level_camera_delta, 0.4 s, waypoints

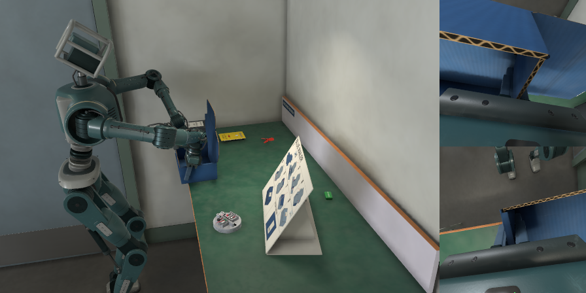R -206 910 1652, -33 94 -9, -18 3 98, 10. L -189 926 1910, 30 95 5, -16 0 99, 3. Base. Camera 944, -2 42 91, 100 6 0

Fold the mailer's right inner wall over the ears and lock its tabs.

R498524499496499499499 L499505501500501500498 B500500500
